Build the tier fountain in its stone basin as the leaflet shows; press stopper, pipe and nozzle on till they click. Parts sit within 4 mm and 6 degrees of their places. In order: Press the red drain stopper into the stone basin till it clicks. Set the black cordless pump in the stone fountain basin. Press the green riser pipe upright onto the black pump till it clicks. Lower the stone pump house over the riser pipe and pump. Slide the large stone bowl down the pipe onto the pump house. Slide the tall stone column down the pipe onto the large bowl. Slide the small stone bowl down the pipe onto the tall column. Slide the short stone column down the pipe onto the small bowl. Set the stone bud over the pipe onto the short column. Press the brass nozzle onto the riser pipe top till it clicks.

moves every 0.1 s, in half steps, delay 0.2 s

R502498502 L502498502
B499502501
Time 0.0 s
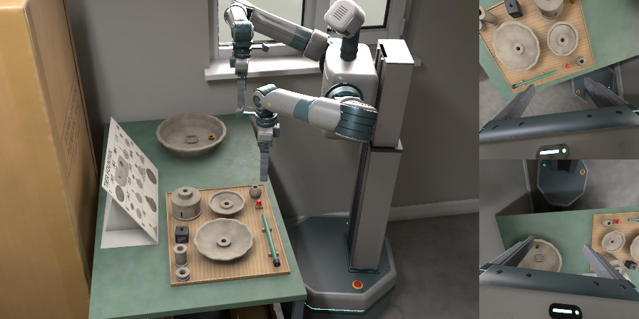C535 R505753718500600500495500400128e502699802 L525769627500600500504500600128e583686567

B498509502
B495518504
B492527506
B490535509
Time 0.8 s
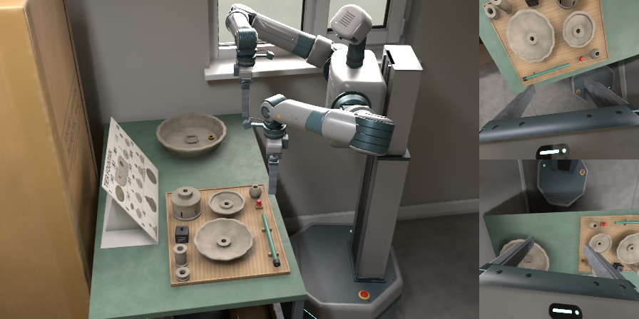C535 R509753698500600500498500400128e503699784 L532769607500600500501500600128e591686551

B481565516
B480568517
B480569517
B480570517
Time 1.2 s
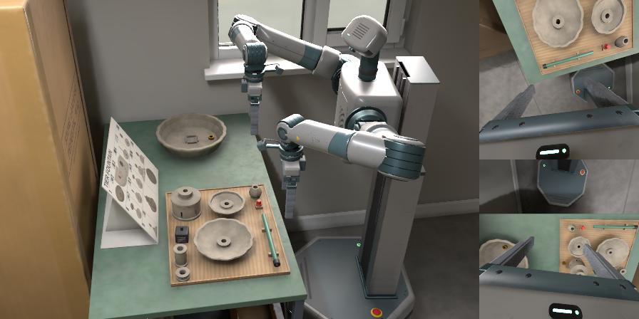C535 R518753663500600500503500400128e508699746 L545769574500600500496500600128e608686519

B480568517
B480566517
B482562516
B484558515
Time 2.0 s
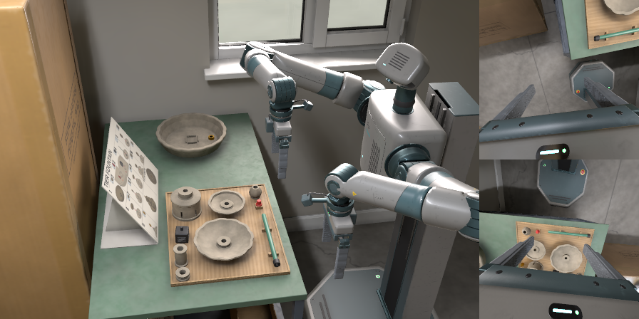C535 R537753604500600501512501401128e520699687 L572769517500600500488500599128e639685469

B494521506
B497512503
hold
hold
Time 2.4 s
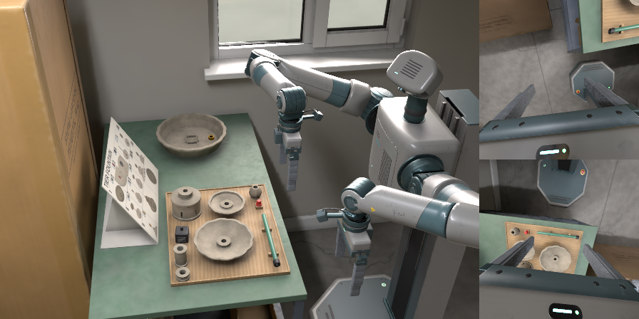C535 R542753593500600501514501401128e523699676 L578769507500600500486500599128e645685460

hold
hold
hold
hold
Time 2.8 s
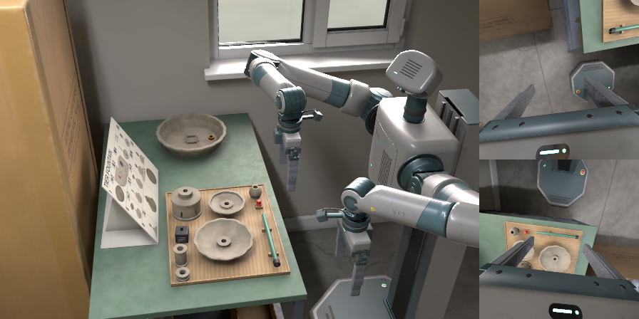C535 R541753594500600500514500401128e523699676 L577769508500600500486500599128e645686459

hold
hold
R495506519500502500460
R488514536500504500460
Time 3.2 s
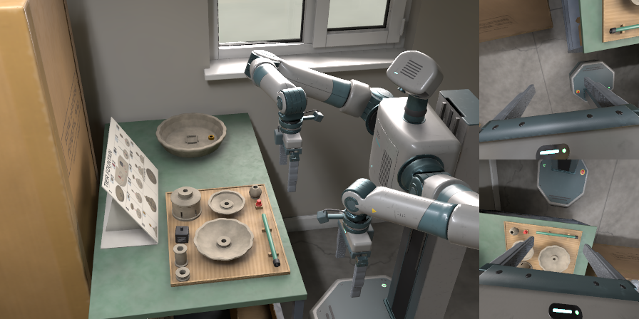C535 R541753594500600500514500401128e523699675 L577769507500600500486500599128e645686459

R477536559500514500460
R470558576500524500460
R466580587500534500460
R462594591500540500485
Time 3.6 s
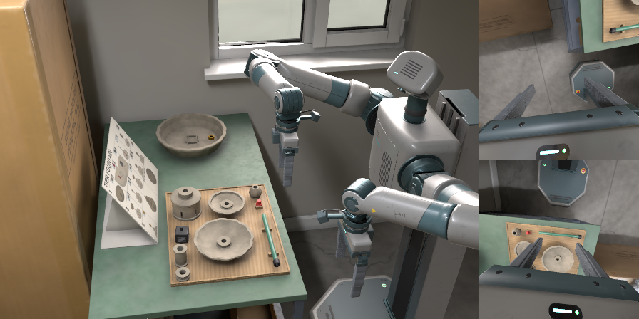C535 R538758600500600500508500400055e522703683 L577769507500600500486500599128e645686459

R462602591500542500500e502564599
R464606591500544500500
R464608591500544500500
R466610591500544500500
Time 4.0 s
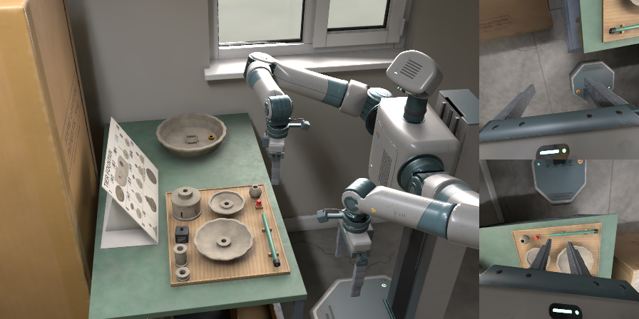C535 R532773614500600500486500401040e522712698 L577769507500600500486500599128e646686459

R466610587500544500500
R467608583500542502500
R472600574500538502500
R476588563500534502500e522552559
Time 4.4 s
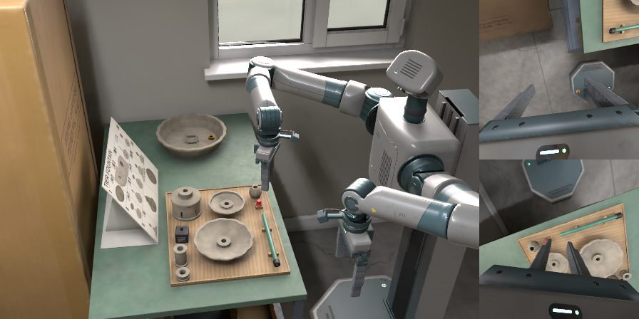C535 R526790628500600500463500407040e525724713 L577769507500600500486500599128e646686459

R482572550500526500500e518540546
R486556537500518500500 Le496498501
R492544526500510500500
R495536519500506500500e506524513
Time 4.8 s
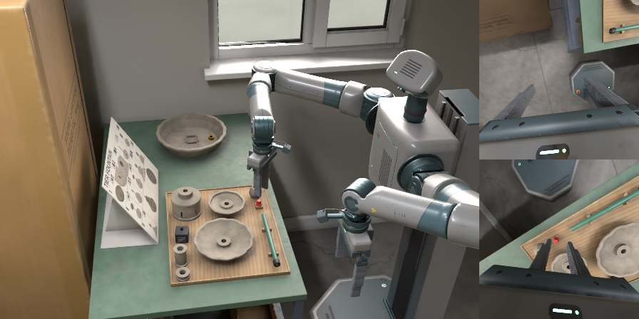C535 R522803636500600500449500414040e528731721 L577769507500600500486500599128e645685459

R498524511e503512508
R499516506500502502500
R501514504
hold
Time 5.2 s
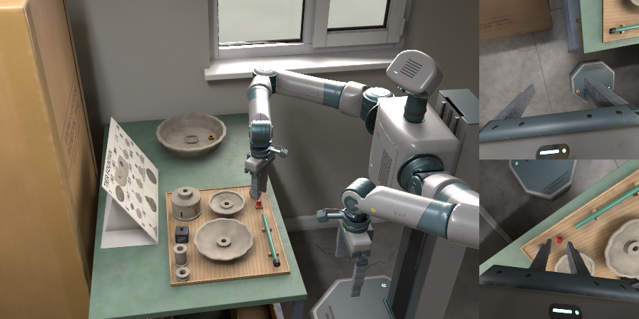C535 R522808638500600500446500416040e529734723 L577769507500600500486500599128e646686459

R502506502
R502502502
hold
hold
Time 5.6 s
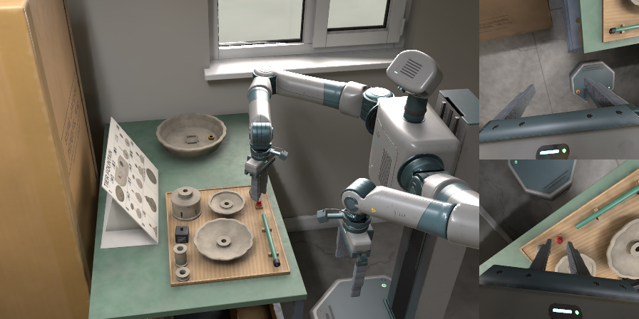C535 R522810638500600500446500416040e529735723 L577769507500600500486500599128e645686459

hold
hold
hold
R503496504
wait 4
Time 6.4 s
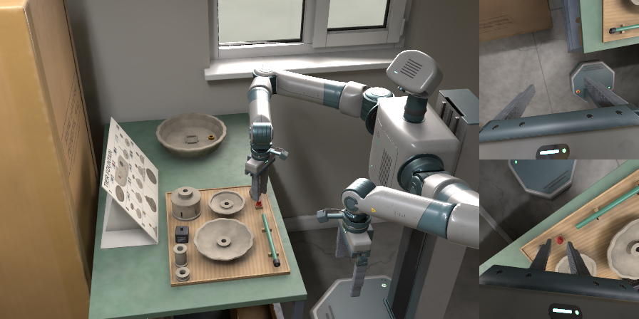C535 R522809639500600500446500416040e529735723 L577769507500600500486500599128e645686459

R500514502
R500528500
R502540500
R502540500
R502532502
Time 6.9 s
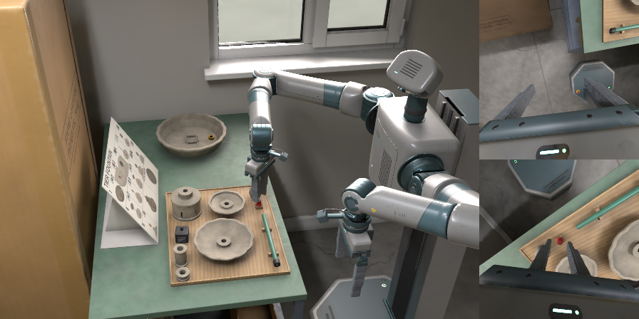C535 R522813639500600500446500416040e529737723 L577769507500600500486500599128e646686459

R502522502
hold
R500504502
hold
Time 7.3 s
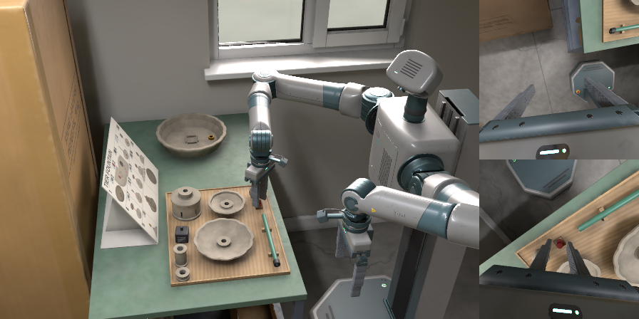C535 R522817639500600500446500416040e529740723 L577769507500600500486500599128e646686459

R500500502500500500460
hold
hold
hold
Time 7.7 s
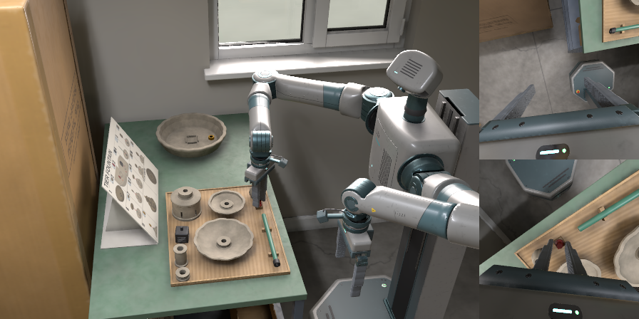C535 R522817639500600500446500416015e529740723 L577769507500600500486500599128e646686459

hold
hold
R502482502
R502460502
R499428508500502500500
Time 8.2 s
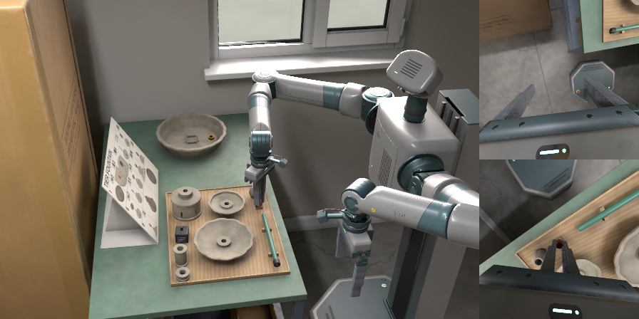C535 R522817639500600500446500416014e529740723 L577769507500600500486500599128e646686459

R497402517498504500500e511440516
R486386537500512500500e520432533 Le498500500
R477382559500520500500e533430551
R465392585500528498500
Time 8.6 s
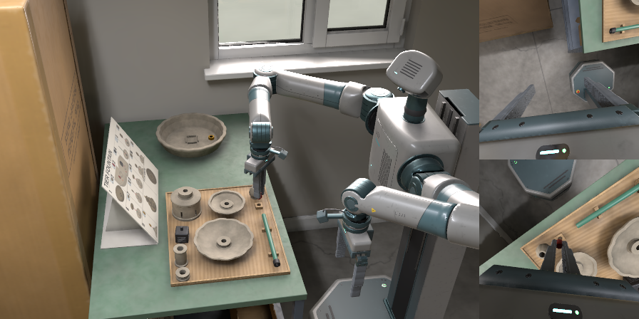C535 R521805640499600500445500417014e530732725 L577769507500600500486500599128e646687459

R457412605500532498500
R451432620500534500500
R446448629500536500500
R445462633502536500500e563494577
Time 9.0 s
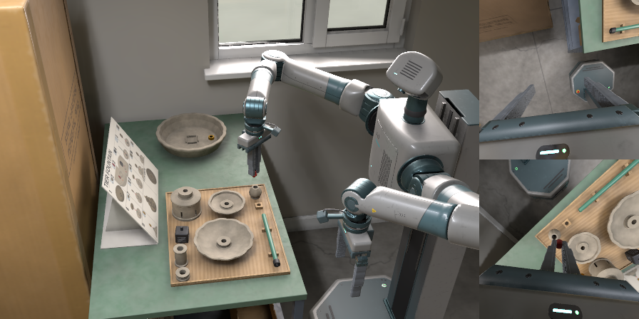C535 R514789655500600499432500427014e538725737 L577769507500600500486500599128e646687459

R441472635502536500500e562498571
R442482637502536500500e559498561
R442490639502536502500
R442494639502536502500
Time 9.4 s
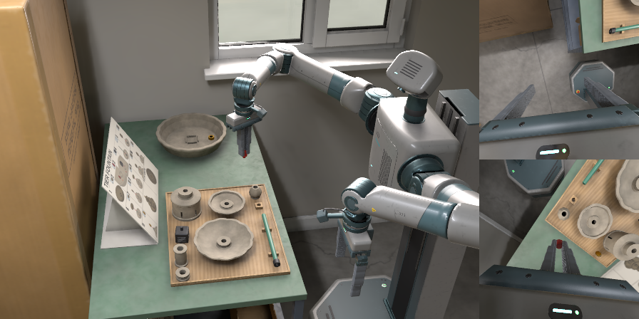C535 R505784675501600499419500441014e548724749 L577769508500600500486500599128e646686459

R440498638502536502500
R440504638500536502500
R442510637500536502500
R442514637500536502500e528510524
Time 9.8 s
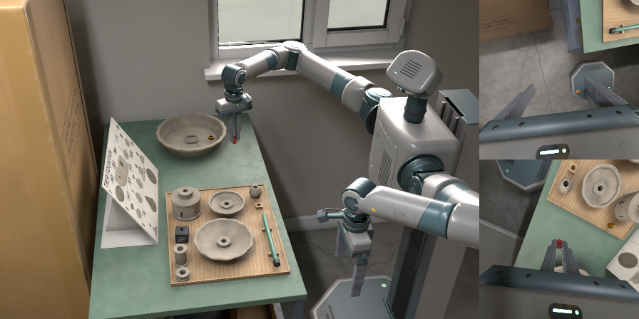C535 R495784697501600499409500458014e556726756 L577769508500600500486500599128e646686459

R442518637502536502500e519506515
R441522635502536502500
R441528635502536502500
R443534633502536502500
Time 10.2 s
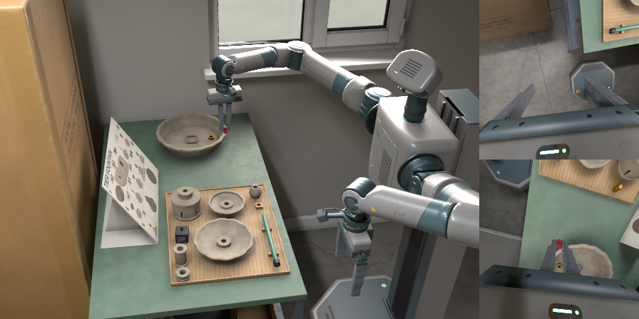C535 R486787718501600499403500477014e560727759 L577769508500600500486500599128e645686459

R444540629502536502500
R450544616502530502500
R458548598502524502500
R470546574502516502500
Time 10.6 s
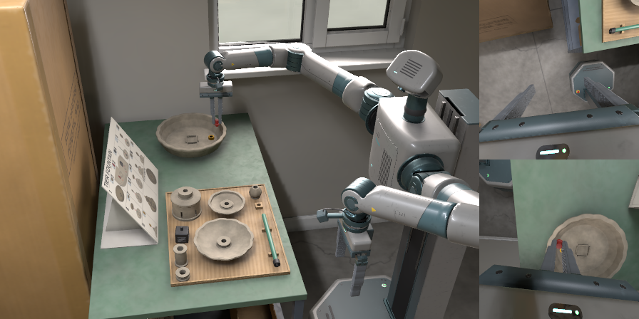C535 R477793739501600499400501496014e559730759 L577769508500600500486500599128e646686459

R478544550502512502500
R487538529
R492534515
R497526507
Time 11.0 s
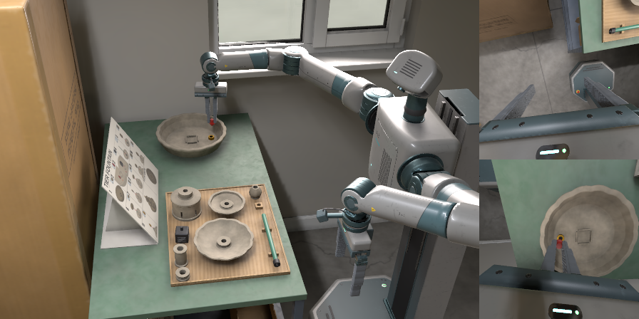C535 R473800749501600499400501504014e557733758 L577769508500600500486500599128e646686459

R500520502
R502514500
R502508500
R502504500
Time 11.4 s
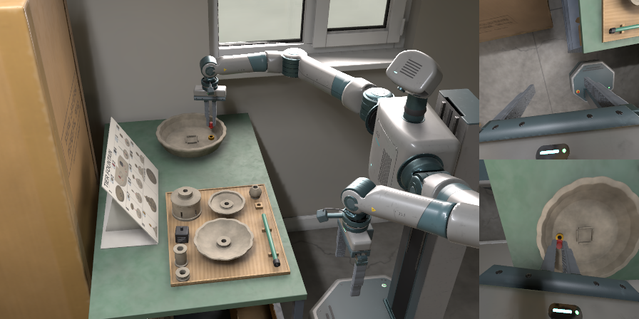C535 R472804750500600500400500504014e557734757 L577769508500600500486500599128e646686459

hold
hold
hold
hold
hold
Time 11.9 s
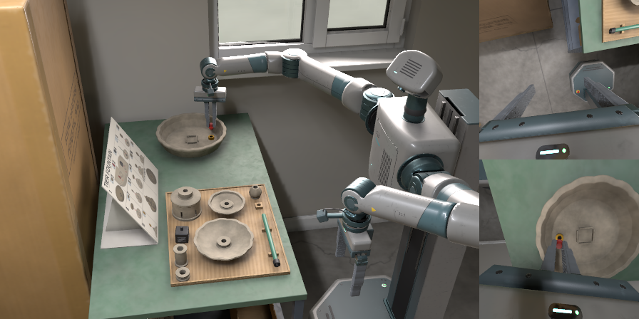C535 R472805749500600500400500504014e557734757 L577769508500600500486500599128e646686459

R502496498
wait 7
R502506498
R502514498
R502524498
R502528500
R502532500
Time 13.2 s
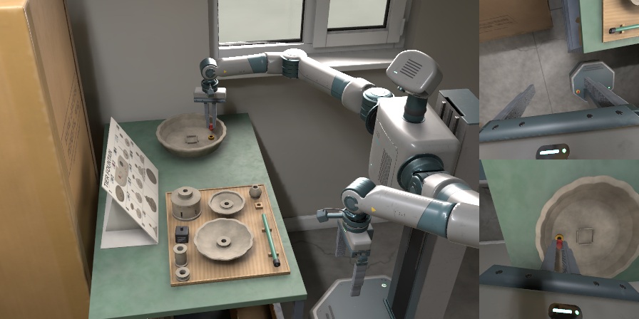C535 R472806749500600500400500504014e557735757 L577769508500600500486500599128e646686459

R500532500e493506495
R502534500
R502532500
R502530500
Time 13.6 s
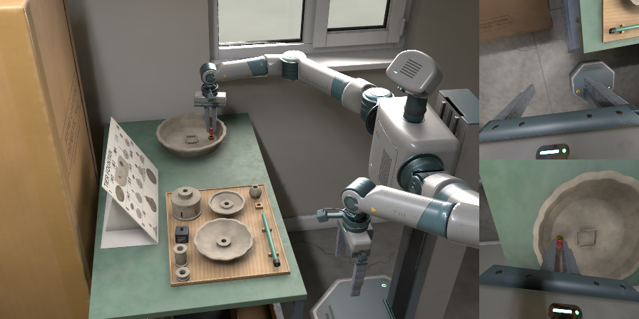C535 R472812749500600500400500504014e556736757 L577769508500600500486500599128e646686459

R502526500
R502522500
R502520500
R502522500
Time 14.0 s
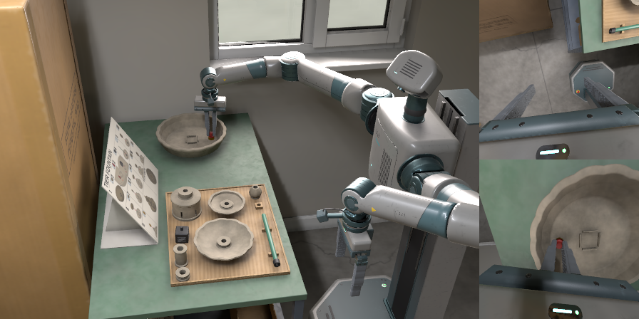C535 R472816749500600500400500504014e556738757 L577769508500600500486500599128e646686459

R502524500500500500500
hold
R502524500
hold
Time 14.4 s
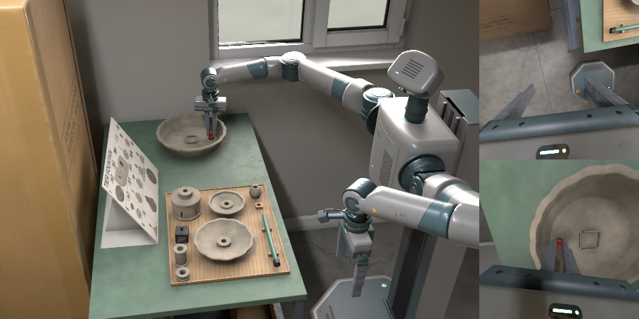C535 R472816749499600500400499505014e556738756 L578769507500600500486500599128e645686459

hold
R502514500
R502506500500500498526
R502504500
R502502500
hold
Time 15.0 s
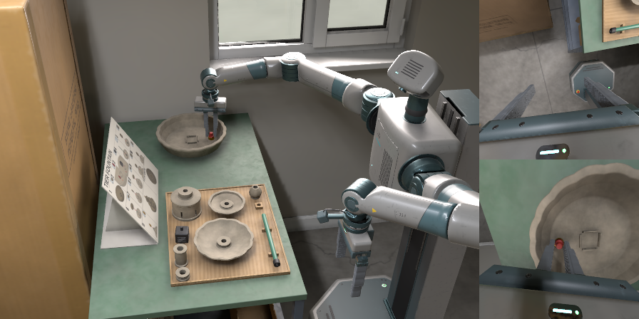C535 R471817749500600500400500505040e555738756 L577769508500600500486500599128e645686459

R508492499
R506476497
R506456489
R503432467500502500500
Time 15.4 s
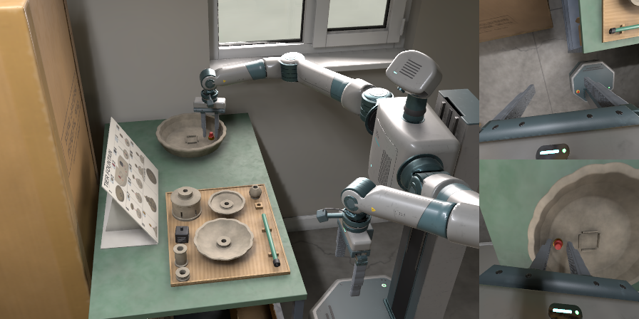C535 R471816749500600500400500504040e556738757 L577769508500600500486500599128e646686459

R498418438498506500500
R493416406498512502500
R489420384496522503532
R486428368495530505500
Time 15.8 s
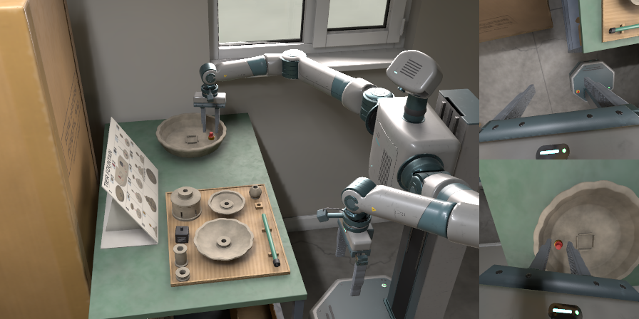C535 R471805742499600500400499507040e556734756 L577769508500600500486500599128e646686459

R487438362493538507500e469476473
R486444356491542508500e464476467
R486452354491542508500e466476465
R486456352491544508500
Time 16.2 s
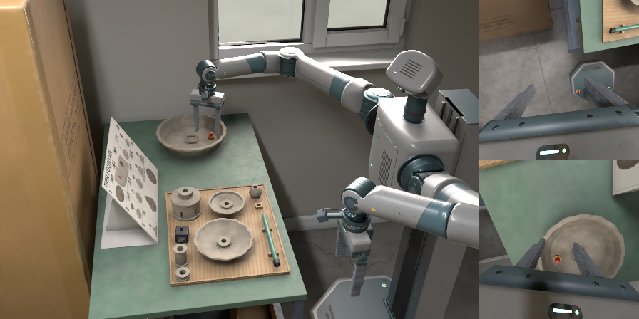C535 R469795721496600498403496525072e552730753 L577769508500600500486500599128e645686459

R485462350491544508500
R487464350491544508500
R485468350491544510500
R485470350491544510500
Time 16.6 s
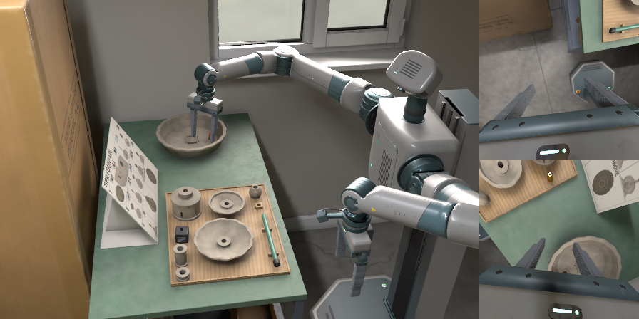C535 R466789698491599495412494548072e545727746 L577769508500600500486500599128e646686459

R485474348491544510500
R485478348489544508500e447484426
R485482348489544508500
R485484350491544508500
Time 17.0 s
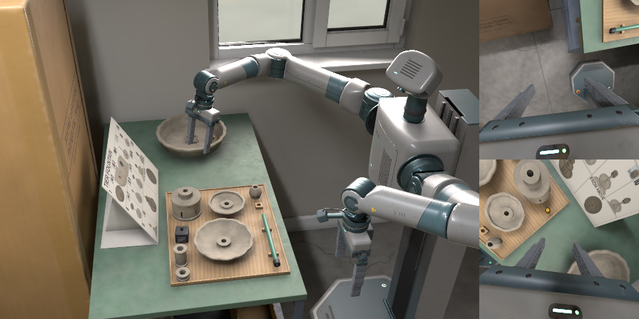C535 R464785674484599494426493567072e537725736 L577769508500600500486500599128e646686459

R487488350491542510500
R485490350491542510500
R485494350491544510500
R485498350491544510500
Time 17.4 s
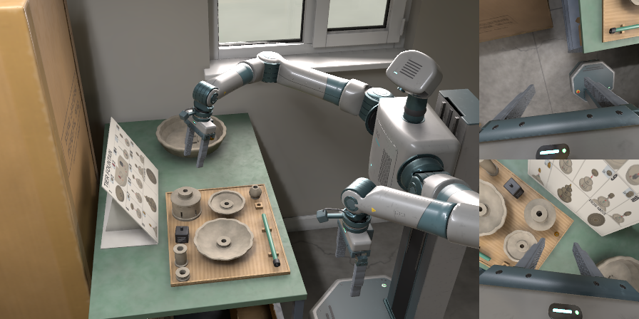C535 R461783650478597494445493583072e529723721 L577769508500600500486500599128e646686459

R485504350491544510500
R485510350491544510500e460498369
R486518352491544510500
R486528356491544510500
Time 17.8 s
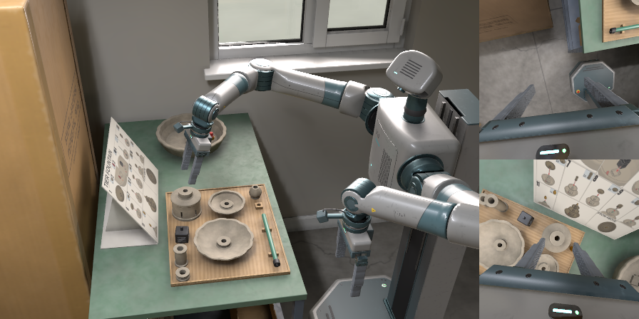C535 R458784627473596495466495594072e521722703 L577769507500600500486500599128e646686459

R487540362491542510500
R488552380491536508500
R492560404493528507500
R495562434495518505500
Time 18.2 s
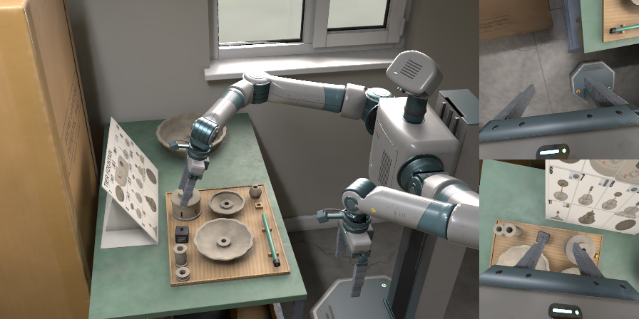C535 R456789604468595498489498599072e517725681 L577769507500600500486500599128e646686459

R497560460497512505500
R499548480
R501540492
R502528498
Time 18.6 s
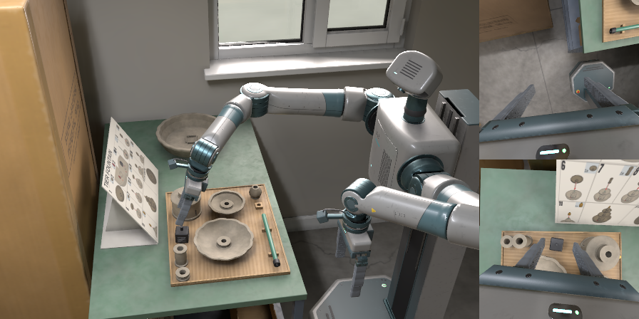C535 R455799595466594500498500600072e517730672 L577769507500600500486500599128e646686459

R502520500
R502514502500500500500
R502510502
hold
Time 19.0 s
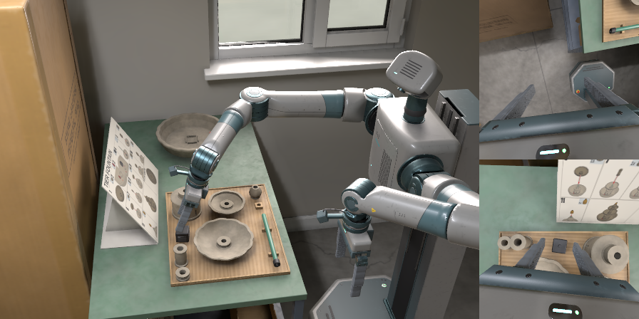C535 R455803595466594499498500600072e517733671 L577769507500600500486500599128e646686459

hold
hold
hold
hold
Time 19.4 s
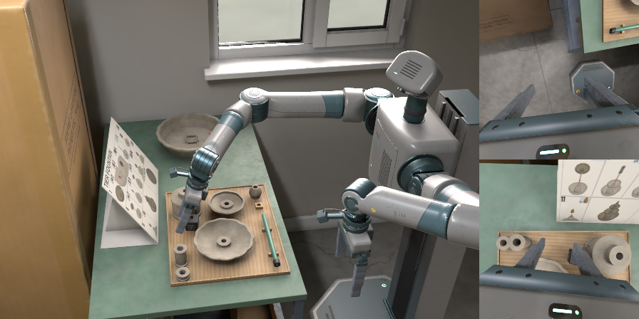C535 R455804595466594500499500600072e517733671 L577769507500600500486500599128e646686459

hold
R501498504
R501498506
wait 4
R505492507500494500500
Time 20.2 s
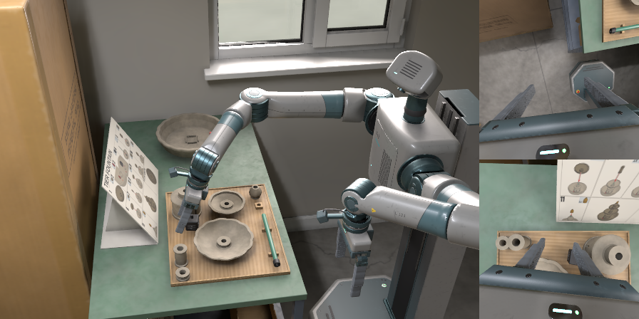C535 R455804595466594500499500600072e517733672 L577769507500600500486500599128e646686459

R506486513502486500500
R509480519502474498500
R509478519503464495500
R511478518505456495500
R511478518505450495500
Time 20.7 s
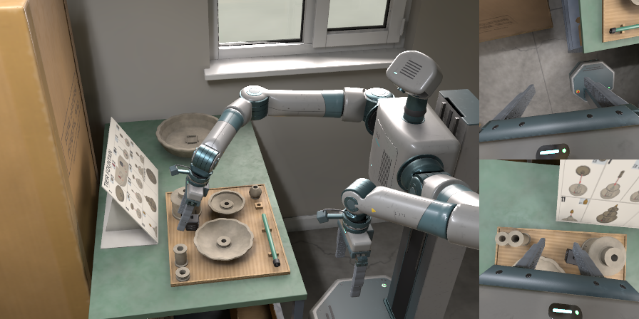C535 R456802597467594497488499599072e517732676 L577769507500600500486500599128e646686459

R511478518505448495500
R511480518505448495500
R511480520505448493500
R513482520505448493500
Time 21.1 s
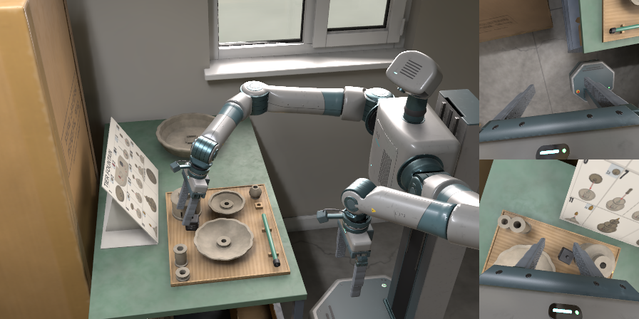C535 R457799600471595491461496592072e517731681 L577769507500600500486500599128e646686459

R512482522505448493500
R514484524505448495500
R514486524505448495500
R514490526505448495500
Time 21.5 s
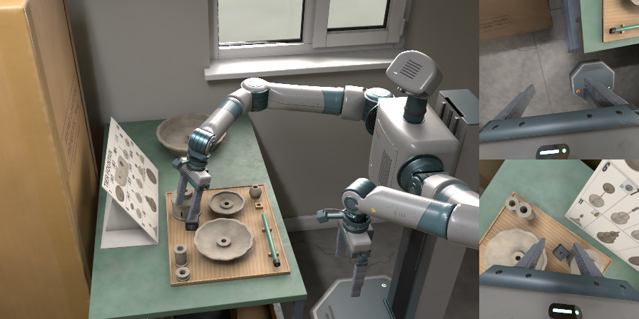C535 R459797603477597487437496577072e517730685 L577769507500600500486500599128e646686459

R515494528505448495500
R514500526505448493500
R514508524505448493500
R513514520505448493500
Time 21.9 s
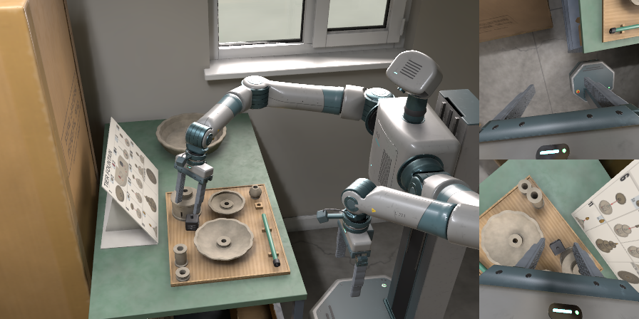C535 R461796607484598485417495556072e518730689 L577769507500600500486500599128e646686459

R511520518505448495500
R511524514505448495500
R508524511505452495500
R507522507503456495500
